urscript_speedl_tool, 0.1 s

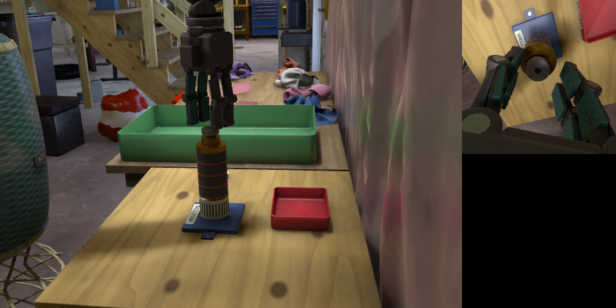R -46 208 822, 0 100 0, 73 0 -68, 49. Base. Camera 418, -1 33 95, 100 4 0

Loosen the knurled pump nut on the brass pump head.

speedl(in_tool([0.001, 0.005, 0.001, 0.03, 0.01, 1.13]), a=5)
rq_move(144)
set_base([0.000, 0.000, 0.00])
